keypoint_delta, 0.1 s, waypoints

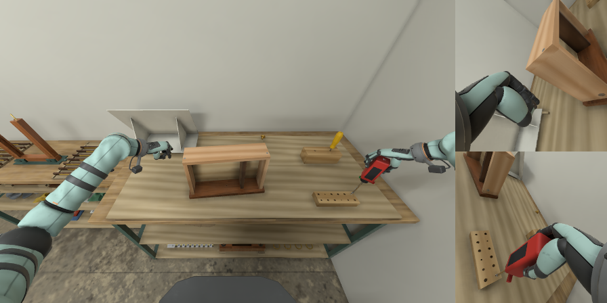R 560 457 395, -9 100 -3, -57 -3 82, 35, tips -2 15 103, 19 60 105, 4 64 106. L -246 464 467, 9 95 29, -74 26 -62, 0, tips 18 -37 68, 15 -40 105, 5 -37 63. Base. Head 0 42. Camera 684, 0 68 73, 100 0 0

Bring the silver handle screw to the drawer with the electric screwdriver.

R499501498494499516510500492t507523496i499491498m500487496 L500500500500500500500500500t501500500i500501500m500500500 B500500500 E501500
